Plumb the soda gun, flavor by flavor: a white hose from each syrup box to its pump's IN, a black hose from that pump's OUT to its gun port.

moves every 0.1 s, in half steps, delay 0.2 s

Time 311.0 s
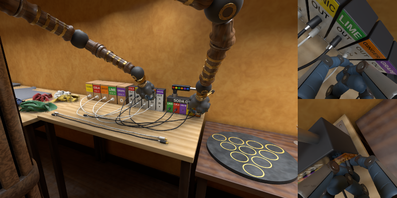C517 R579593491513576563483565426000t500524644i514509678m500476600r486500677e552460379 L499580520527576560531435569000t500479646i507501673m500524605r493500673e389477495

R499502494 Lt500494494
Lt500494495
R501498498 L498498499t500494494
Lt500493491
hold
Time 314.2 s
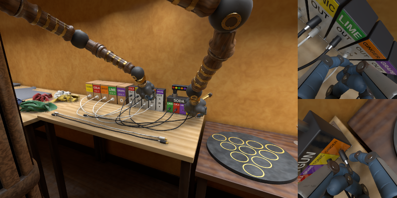C517 R575596484528572563471569434000t500525643i520500679m500476600r480500679e551468367 L499580520527576560531435569000t500479648i507501673m500524606r493500673e389477495

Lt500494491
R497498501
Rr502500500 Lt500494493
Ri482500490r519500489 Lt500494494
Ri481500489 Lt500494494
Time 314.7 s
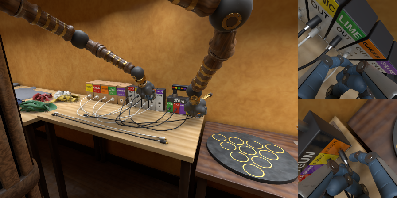C517 R575596484528572563471569434000t500525643i520500679m500476600r480500679e552468367 L499580520527576560531435569000t500479647i507501673m500524605r493500673e389477495

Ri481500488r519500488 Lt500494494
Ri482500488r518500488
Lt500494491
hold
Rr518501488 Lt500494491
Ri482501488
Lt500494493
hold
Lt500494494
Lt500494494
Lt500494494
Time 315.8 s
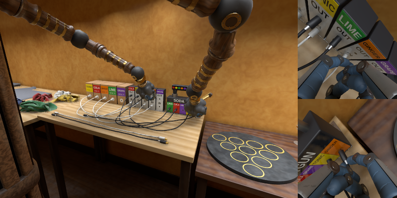C517 R575596484528572563471569434000t500525643i512500675m500476600r489500674e551468367 L499580520527576560531435569000t500479648i507501673m500525605r493500673e389477495

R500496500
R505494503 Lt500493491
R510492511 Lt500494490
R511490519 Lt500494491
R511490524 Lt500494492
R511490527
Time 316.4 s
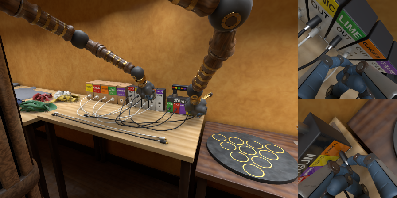C517 R577595485528572563471569434000t500525642i512504675m500476600r489504674e552467369 L499580520527576560531434569000t500479647i507501673m500524605r493500673e389477495

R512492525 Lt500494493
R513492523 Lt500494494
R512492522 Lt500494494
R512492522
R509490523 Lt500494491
